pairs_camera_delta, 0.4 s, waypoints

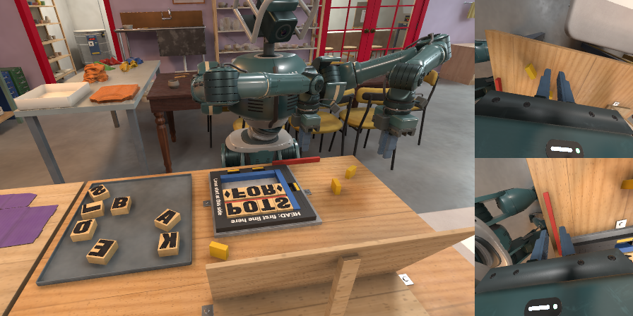R 222 -42 888, 3 87 50, 15 49 -86, 22. L 417 -17 745, 3 87 50, 15 49 -86, 14. Base. Camera 482, -2 -87 -50

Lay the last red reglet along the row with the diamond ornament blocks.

R: position x=+1 y=+43 z=+27 rotation rx=+0.4 ry=+0.0 rz=-0.2 | L: position x=+0 y=+0 z=+0 | base forward=+0 left=+0 turn_left=+0.0
